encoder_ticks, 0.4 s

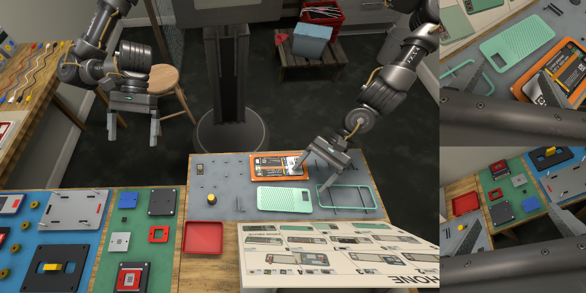R joints 41 44 -59 134 39 -104 -144, 542 -292 206, 74 -19 -64, -24 -97 1, 110. L joints 79 44 -118 91 -5 -3 -105, 627 204 47, 49 -58 -65, -81 -58 -8, 88. Torso joints 755. Camera 874 -42 675, -52 -3 -85, 5 100 -6
2510,2546,1379,3573,2493,862,408,110,2949,2549,708,3088,1987,2016,851,88,755

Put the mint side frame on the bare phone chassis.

2509,2547,1379,3572,2493,862,408,110,2984,2508,657,2903,1959,2308,740,88,754
